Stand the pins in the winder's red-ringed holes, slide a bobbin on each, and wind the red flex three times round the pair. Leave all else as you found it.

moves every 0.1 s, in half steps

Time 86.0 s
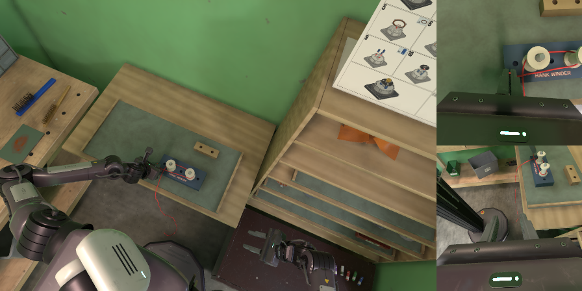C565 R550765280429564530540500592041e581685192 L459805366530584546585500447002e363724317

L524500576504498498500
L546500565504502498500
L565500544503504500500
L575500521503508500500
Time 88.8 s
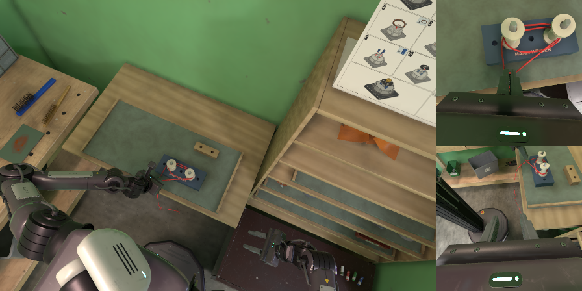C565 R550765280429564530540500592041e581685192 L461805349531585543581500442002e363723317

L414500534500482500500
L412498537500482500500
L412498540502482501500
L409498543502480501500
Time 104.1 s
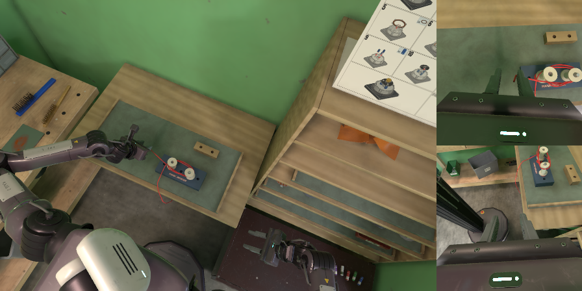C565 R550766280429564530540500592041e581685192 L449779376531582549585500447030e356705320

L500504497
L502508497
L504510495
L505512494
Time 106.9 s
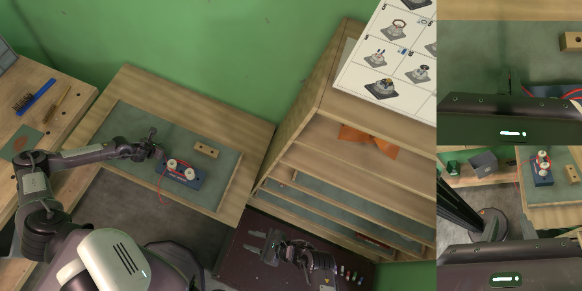C565 R550766280429564530540500592041e581685192 L461807389529582550587500451002e373722327

hold
hold
hold
hold
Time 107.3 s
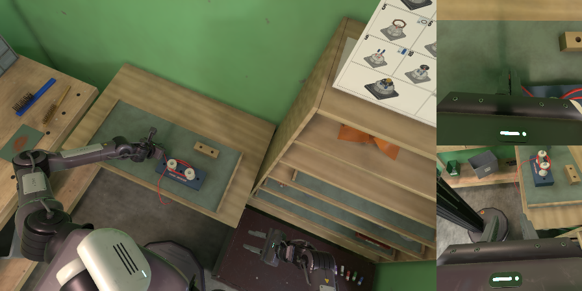C565 R550766280429564530540500592041e581685192 L461807389529582550587500451002e373722327

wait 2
L498498499500500500540
L498498499500500500540
L498498499500500500540
L498500499500500500540
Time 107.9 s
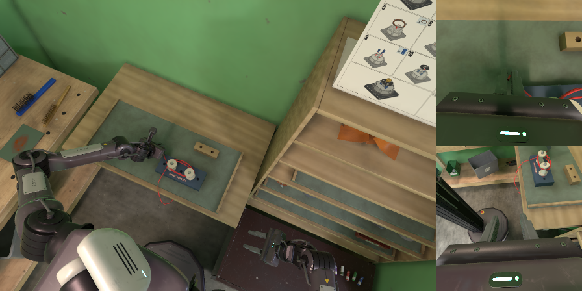C565 R550766280429564530540500592041e581685192 L461807389528582550587500451014e373721327

L498500499500500500540
L498500499500500500540
L497498498500500500530
hold
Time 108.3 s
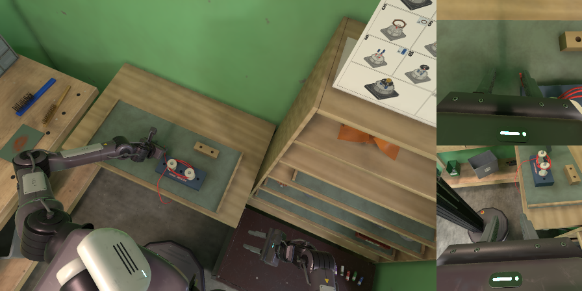C565 R550766280429564530540500592041e581685192 L461807389528582550587500450050e373722327

hold
hold
hold
L500484500
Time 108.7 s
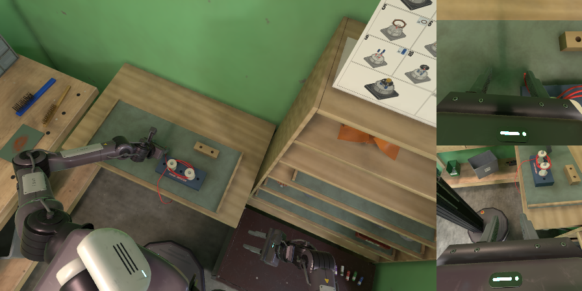C565 R550766280429564530540500592041e581685192 L461807388528582550587500450066e373721327

L501462498
L502442497
L502432494
L496428489
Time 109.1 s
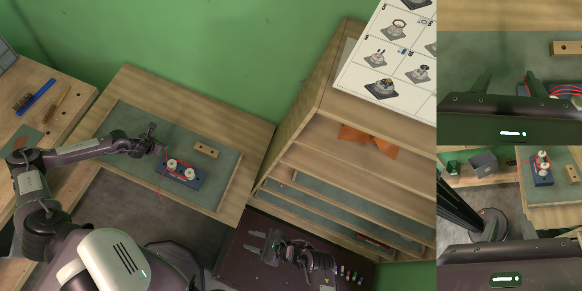C565 R550766280429564530540500592041e581685192 L462794388528582550587500450066e371718328

L486430476
L475434464
L466436453
L465448451
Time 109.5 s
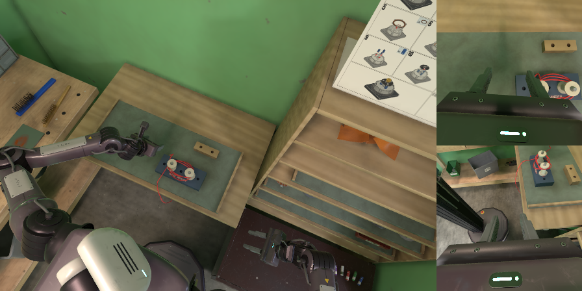C565 R550766280429564530540500592041e581685192 L456780379528582550587500451066e364711325

L472460462
L485478478
L495492493
hold
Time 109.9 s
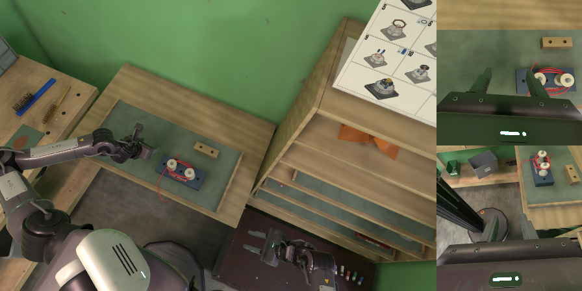C565 R550766280429564530540500592041e581685192 L454776376528582550587500451066e360707323

hold
hold
hold
hold
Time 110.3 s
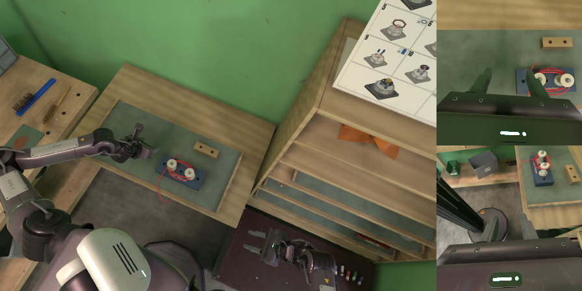C565 R550766281429564530540500592041e581685192 L454776376528582550587500450066e360707323

hold
hold
hold
hold
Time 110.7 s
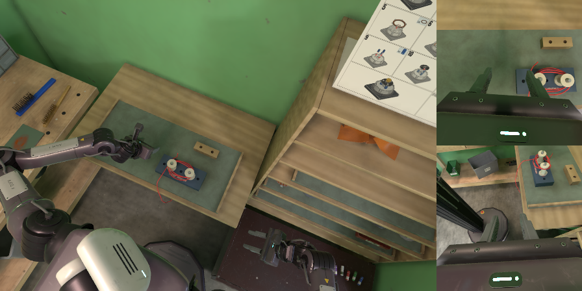C565 R550766281429564530540500592041e581685192 L454776376528582550587500451066e360707323

hold
hold
hold
hold
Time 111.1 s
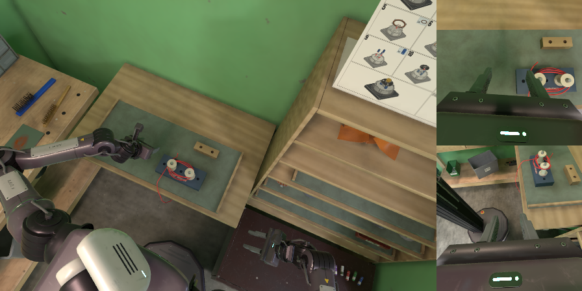C565 R550766280429564530540500592041e581685192 L454776376528582550587500450066e360707323

done
